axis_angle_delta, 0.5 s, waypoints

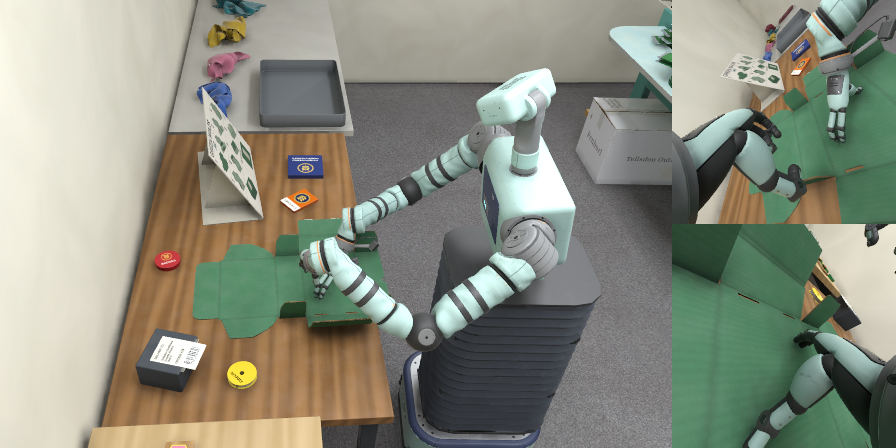R 506 21 -2, 1 1 -100, 59 81 1, 81, tips 13 -31 89, 18 110 90, 3 112 90. L 575 145 157, 3 -6 -100, -45 89 -7, 29, tips 13 -11 91, 13 -68 91, 6 -36 63. Base. Camera 562 1271 1292, -3 -76 -65, -100 0 4

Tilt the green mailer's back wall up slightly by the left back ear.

right position: 0.0 -0.1 -0.8; rotation: -0.66 0.72 0.21 1.2; thumb: -0.2 0.1 0.0; middle: 0.1 -1.0 0.5
left position: 4.6 3.3 -0.4; rotation: 0.59 0.24 -0.77 6.1; gripper: 2.8; thumb: 0.0 0.0 0.0; index: 0.0 0.0 0.0; middle: 0.0 0.0 0.0
base: 0.0 0.0 0.0
